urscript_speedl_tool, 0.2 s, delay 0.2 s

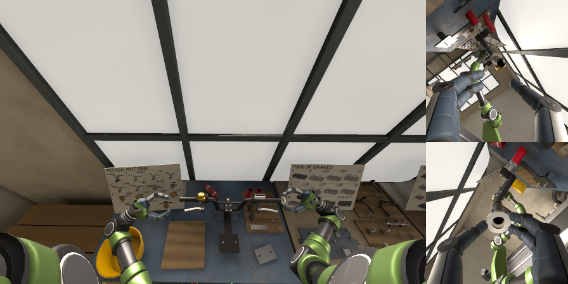R 353 688 305, -100 1 1, 0 64 -77, 33, tips 0 -24 145, 12 29 146, -12 25 146. L -218 677 278, 99 1 17, -12 -65 75, 45, tips 0 32 146, 12 -30 146, -12 -30 147. Base. Camera 1703, 0 69 72, 100 0 0

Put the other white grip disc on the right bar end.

speedl(in_tool([-0.020, -0.002, 0.037, -0.07, -0.12, 0.00]), a=5) # right
rq_move(218) # right
set_thumb([0.000, 0.000, 0.000]) # right
set_index([0.000, 0.000, 0.000]) # right
set_middle([0.000, 0.000, 0.000]) # right
speedl(in_tool([0.000, 0.000, 0.000, 0.00, 0.00, 0.00]), a=5) # left
rq_move(164) # left
set_thumb([0.000, 0.000, 0.000]) # left
set_index([0.000, 0.000, 0.000]) # left
set_middle([0.000, 0.000, 0.000]) # left
set_base([0.000, 0.000, 0.00])
